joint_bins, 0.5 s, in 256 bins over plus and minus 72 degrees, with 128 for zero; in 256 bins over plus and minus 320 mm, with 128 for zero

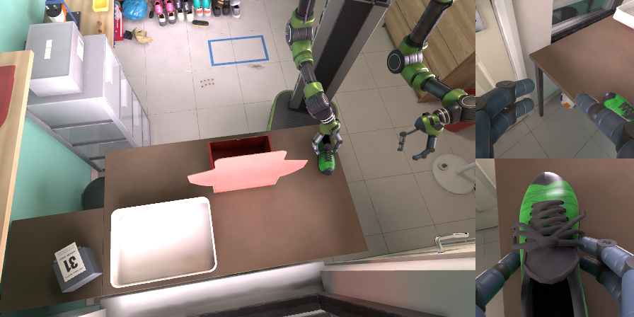R joints -23 -6 95 44 -55 69, 509 16 36, 60 15 -79, 25 -97 0, 60, tips 0 -44 145, 12 33 147, -12 33 147. L joints 30 1 115 69 -106 44, 549 268 248, 78 -31 -55, -37 -93 0, 43, tips 0 31 145, 12 -29 147, -12 -29 147. Torso joints 691. Base. Camera 1102 -293 1171, -37 -5 -93, -23 97 3

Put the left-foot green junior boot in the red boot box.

128 128 128 128 128 128 76 128 138 126 128 121 127 128 122 126 128 128 128 128 128 128 88 128 128 128 128 128 128 128 128 128 128 128 128 128
